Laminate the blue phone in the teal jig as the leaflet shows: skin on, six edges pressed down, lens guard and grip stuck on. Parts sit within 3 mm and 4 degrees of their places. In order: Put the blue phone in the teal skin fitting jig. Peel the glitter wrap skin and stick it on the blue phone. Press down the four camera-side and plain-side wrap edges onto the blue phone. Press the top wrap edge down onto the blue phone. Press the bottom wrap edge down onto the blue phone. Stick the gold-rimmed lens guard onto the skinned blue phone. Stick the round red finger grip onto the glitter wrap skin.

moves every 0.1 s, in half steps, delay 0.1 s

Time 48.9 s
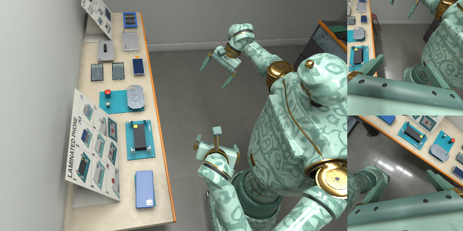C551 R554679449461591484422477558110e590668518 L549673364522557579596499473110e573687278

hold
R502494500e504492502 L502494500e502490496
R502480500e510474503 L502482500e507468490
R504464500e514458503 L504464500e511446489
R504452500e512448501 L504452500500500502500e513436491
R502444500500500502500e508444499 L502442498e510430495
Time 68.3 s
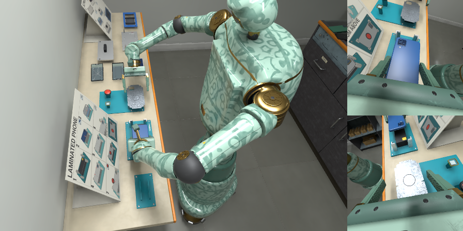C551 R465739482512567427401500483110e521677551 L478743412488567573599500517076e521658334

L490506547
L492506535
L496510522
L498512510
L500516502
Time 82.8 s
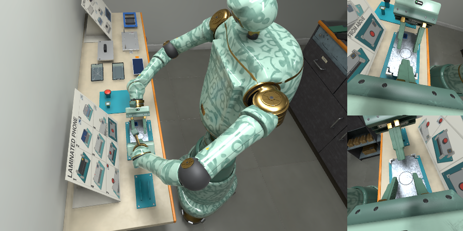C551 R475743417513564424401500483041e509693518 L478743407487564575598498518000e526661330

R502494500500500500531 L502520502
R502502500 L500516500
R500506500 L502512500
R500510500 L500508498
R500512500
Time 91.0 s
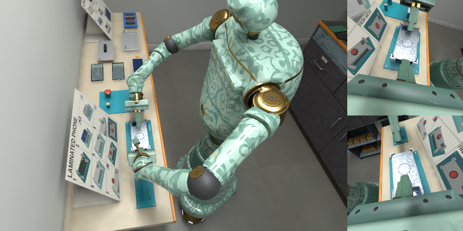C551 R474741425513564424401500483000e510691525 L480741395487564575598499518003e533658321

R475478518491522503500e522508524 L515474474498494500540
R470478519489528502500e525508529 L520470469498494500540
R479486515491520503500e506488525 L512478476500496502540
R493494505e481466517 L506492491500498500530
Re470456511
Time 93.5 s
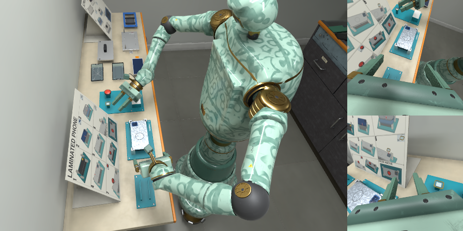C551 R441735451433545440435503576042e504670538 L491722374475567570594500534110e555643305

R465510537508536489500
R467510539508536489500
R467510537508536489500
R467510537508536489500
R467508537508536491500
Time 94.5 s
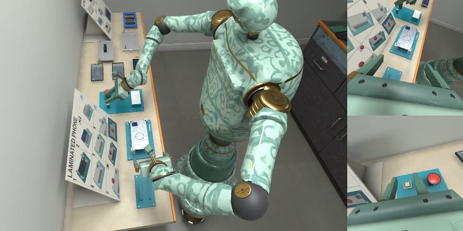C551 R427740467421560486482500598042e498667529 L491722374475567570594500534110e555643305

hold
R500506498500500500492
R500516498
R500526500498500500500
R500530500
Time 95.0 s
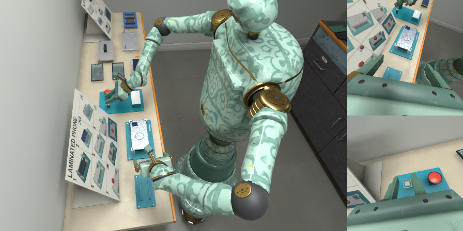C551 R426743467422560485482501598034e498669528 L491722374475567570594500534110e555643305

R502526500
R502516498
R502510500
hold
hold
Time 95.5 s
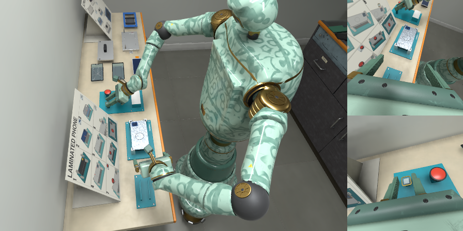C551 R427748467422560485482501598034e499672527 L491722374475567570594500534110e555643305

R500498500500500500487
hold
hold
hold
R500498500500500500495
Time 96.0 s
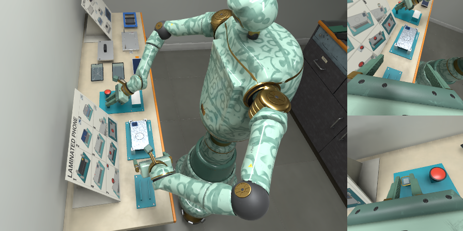C551 R427748467422560485482501598024e498672527 L491722374475567570594500534110e555643305

R500496502
R500490502
R502478500
R502466500
R500468500
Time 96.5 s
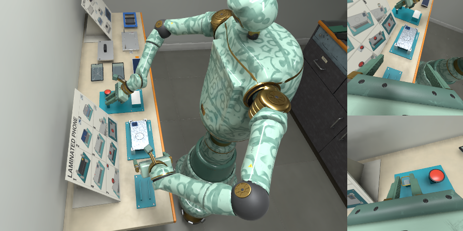C551 R427743467422560485482501598024e498669528 L491722374475567570594500534110e555643305

R498476500
R500488500
hold
hold
R512496490
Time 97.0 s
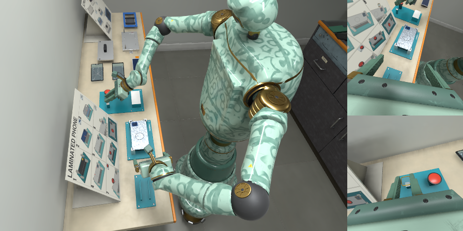C551 R426740467422560485482501598024e498668529 L491722374475567570594500534110e555643305

R528494477
R550492458
R567490443
R577490434502502500500
R577492434e496526467
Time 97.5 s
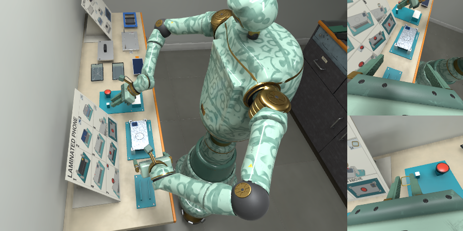C551 R440738455422561486483501598024e498671526 L491722374475567570594500534110e555643305

R577496434e497530461
R579502433e502536456
R579506433
R574508438
R557506453
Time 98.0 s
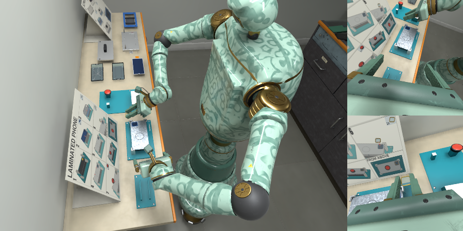C551 R461739438422561487483500599024e499681514 L491722374475567570594500534110e555643305

R538504468498498500500
R519502485
hold
hold
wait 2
R500504498
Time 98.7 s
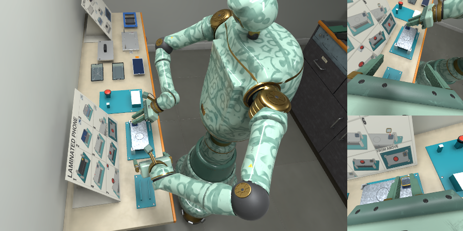C551 R466740434422561485482501598024e500685511 L491722374475567570594500534110e555643305

R500512498
R503518496
R503520496
R502518498
R502514500
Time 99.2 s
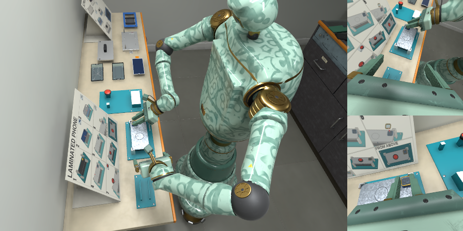C551 R466744433422561486483501598024e501686510 L491722374475567570594500534110e555643305

hold
R500502500500500500510
R500502500500500500508
hold
hold
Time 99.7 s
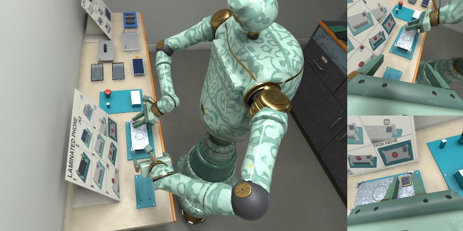C551 R466745433422560485482501598032e501687509 L491722374475567570594500534110e555643305

hold
R502496502
R502490502
R500486500
R500486500
R500490500
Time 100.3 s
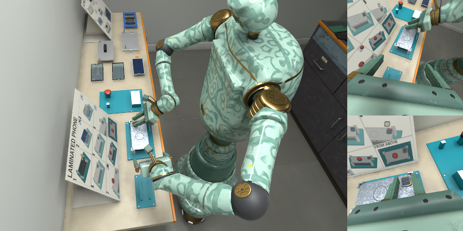C551 R466743433422561485482501598032e501686510 L491722374475567570594500534110e555643305

hold
hold
hold
R500502498500500500468
R500506498
R500508498
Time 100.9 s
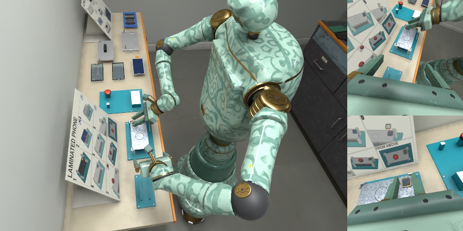C551 R466743433422561485482501598009e501686510 L491722374475567570594500534110e555643305

R500508500
R500510500
R502512500
R502510502
hold
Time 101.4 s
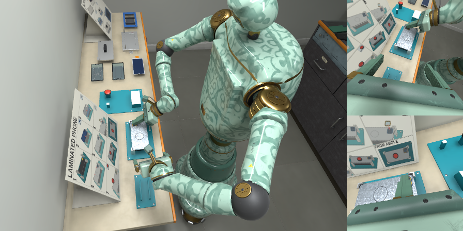C551 R466744433421560485482501598000e502687509 L492722374475567570594500534110e555643305

R502506502
R502498502
R500490502
R498482502e491488503
R500486500
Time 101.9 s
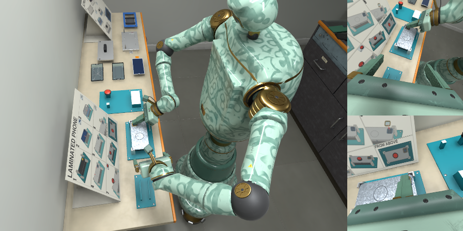C551 R466743433422561485482501598000e501686510 L491722374475567570594500534110e555643305

hold
hold
R492488513
R479478527
R458478552
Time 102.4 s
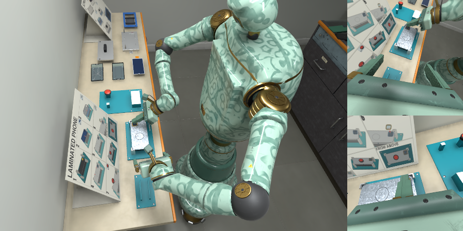C551 R465740435422561485482501598000e500683513 L491722374475567570594500534110e555643304

R442482573500500500540
R434488586502500500540
R431492589502500500540
R431496589500500500524e504452558
R431500589500500500500
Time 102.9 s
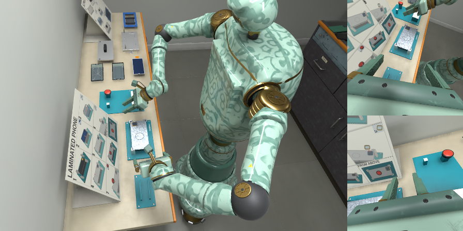C551 R448737455422561486482500598053e500671529 L491722374475567570594500534110e555643304

R431504589
R431508591
R431508589
R434508586
R449504568
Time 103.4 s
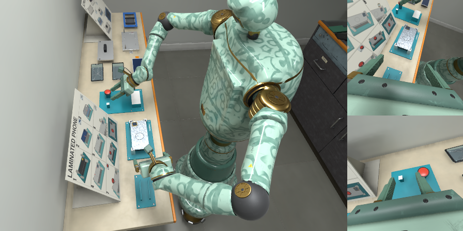C551 R429739478422560486482500598055e503664539 L491722374475567570594500534110e555643305

R468504545
R484502522
R495498507
hold
hold
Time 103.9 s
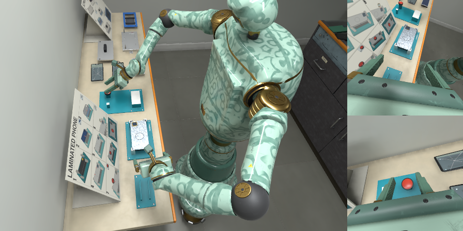C551 R423739487422560486482500598055e503663540 L491722374475567570594500534110e555643305

R502512498500500502492
R500526498
R500532500
R500528502
R502520500498500500500
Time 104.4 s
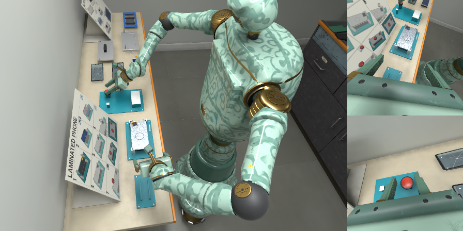C551 R423745487421560486482500598047e503668538 L491722374475567570594500534110e555643305

R502508498
R502502500
hold
R500500500500500500485
hold
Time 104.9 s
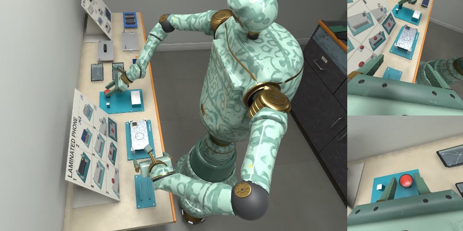C551 R423747487421560485482501598042e504668538 L491722374475567570594500534110e555643305

hold
hold
R502496500
R502490502500500500493
R500480502500500500504
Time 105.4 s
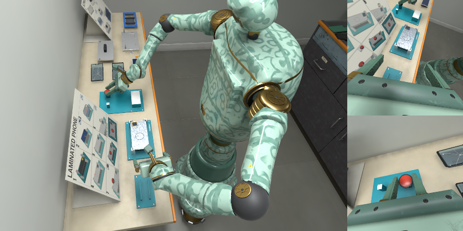C551 R423746487421560485482501598037e504668538 L491722374475567570594500534110e555643305

R500472500e495478507
R500470498
R500478500
hold
hold
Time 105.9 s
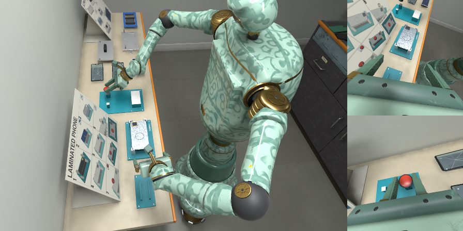C551 R423741487421560485482501598037e503664540 L491722374475567570594500534110e555643304

hold
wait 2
R511498486
R522496469
R538494446
R553492428502502500500
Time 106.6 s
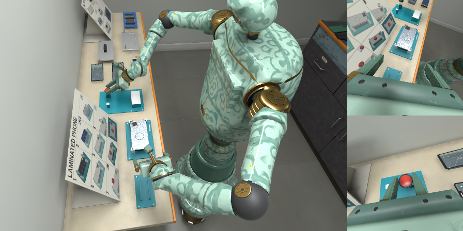C551 R427740480421560485482501598037e503665539 L491722374475567570594500534110e555643304

R559492417
R560490415
R562492413e485522457
R560492413
R560494413
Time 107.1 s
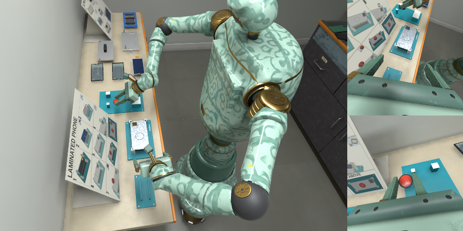C551 R444738458421560486483500599037e499671529 L491722374475567570594500534110e555643305

R562498413
R562500413
R562502413e498540431
R560502415e500538429
R562504415e507540426
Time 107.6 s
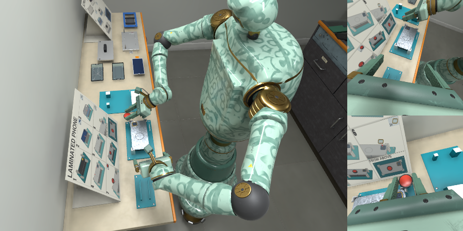C551 R460738435421560486483500599037e498682512 L491722374475567570594500534110e555643305

R562504415498500500500
R559502419
R546502437
R530500459498498500500
R514500480
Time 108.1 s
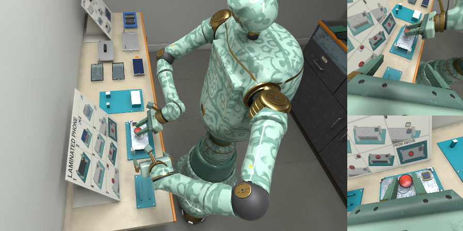C551 R473739417422560486483501599037e503691495 L491722374475567570594500534110e555643305

R505500495
hold
hold
R500504500
R500510498
R502518498
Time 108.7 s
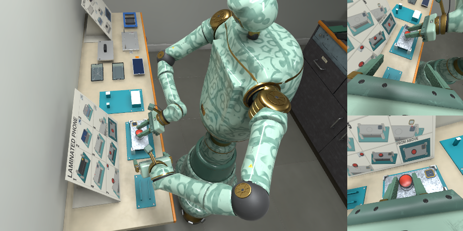C551 R474740416422560485482502598037e503691494 L491722374475567570594500534110e555643304

R502522498
R502518498
R500512498
hold
R502502500502500498510
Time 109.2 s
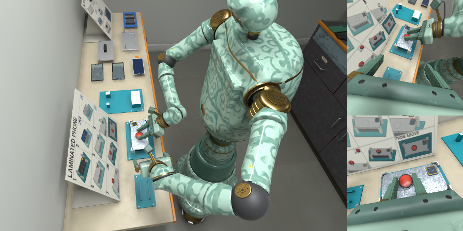C551 R474744415422560485482502598037e504692493 L491722374475567570594500534110e555643304

R502502500500500498508
R500498500500500500500
R500490502
R500482502
R500478502
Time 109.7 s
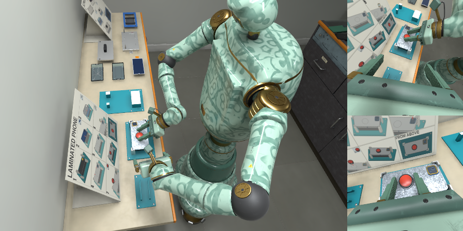C551 R474743416422561485482501598045e504692493 L491722374475567570594500534110e555643304

R500478500
R500486500
hold
hold
hold
R502506498500500500460
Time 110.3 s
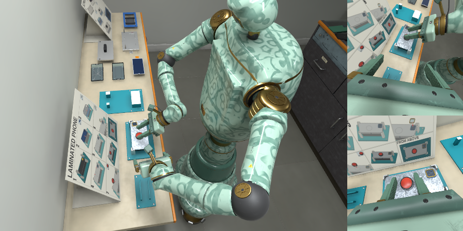C551 R474740416422561485482501598045e503691494 L491722374475567570594500534110e555643304

R502512498500500500460
R502512498500500500460
R500510500500500500488
R500510500
R502512500
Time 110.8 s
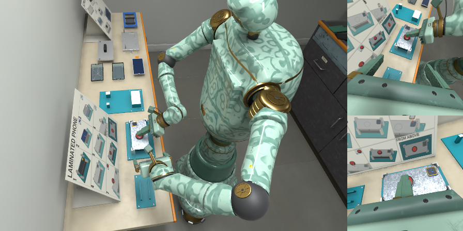C551 R474743415422561485483501598000e504692493 L491722374475567570594500534110e555643304

R502512500
R502512502
R500506502e496496499 L498500500
R499500504e494494499
R500490502
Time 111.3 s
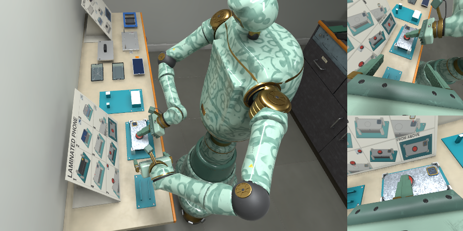C551 R474743415422560485482501598000e504692493 L491722374475567570594500534110e555643305

R500484502
R500486500
hold
hold
hold
R505486507500500500540
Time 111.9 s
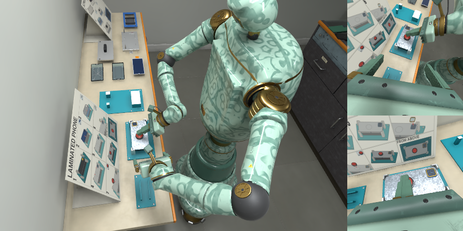C551 R474740415422561485483501598000e503691493 L491722374475567570594500534110e555643304

R509468518500500500540
R517452540500502498540
R524440559503502496540
R530436570503502496540
R532438571503500496538e505494564
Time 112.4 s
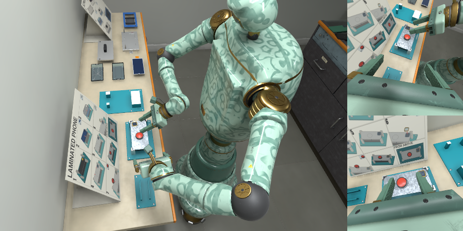C551 R478729425423562486483501598082e503691505 L491722374475567570594500534110e555643304

R524452557
R515466539502502498500
R507484519
hold
hold
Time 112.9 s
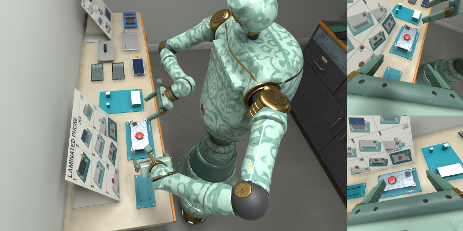C551 R483720436424564487483500599110e505690513 L491722374475567570594500534110e555643304

hold
hold
hold
hold
hold
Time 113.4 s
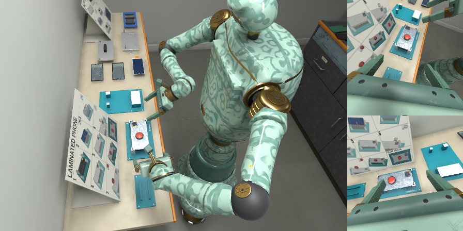C551 R483720436424564487483500599110e505690513 L491722374475567570594500534110e555643304

hold
R502498500
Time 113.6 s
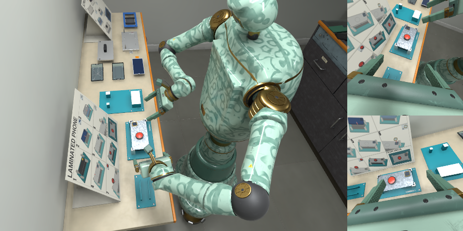C551 R483720436424564487483500599110e505690513 L491722374475567570594500534110e555643304

done
